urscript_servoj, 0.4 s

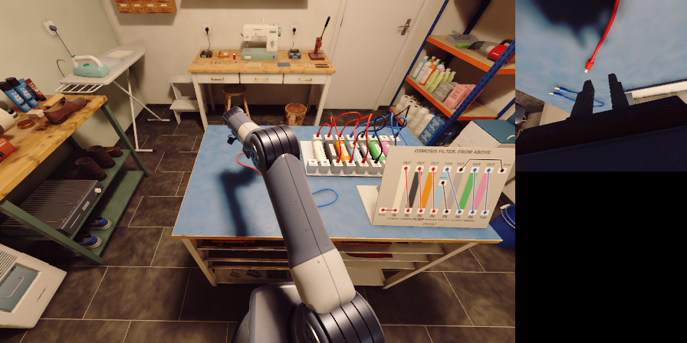R joints -23 66 38 -23 94 117, 626 144 94, -11 -47 -88, 99 -6 -9, 25. Torso joints 517. Base. Camera 21 156 692, 68 1 -74, 2 -100 0
servoj([-0.3978, 1.1469, 0.6616, -0.4030, 1.6364, 2.0402])
rq_move(197)
set_torso([0.517])
set_base([0.000, 0.000, 0.0000])

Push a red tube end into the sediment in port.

servoj([-0.3672, 1.1848, 0.6181, -0.3657, 1.7534, 2.2960])
set_base([0.000, 0.000, -0.0002])
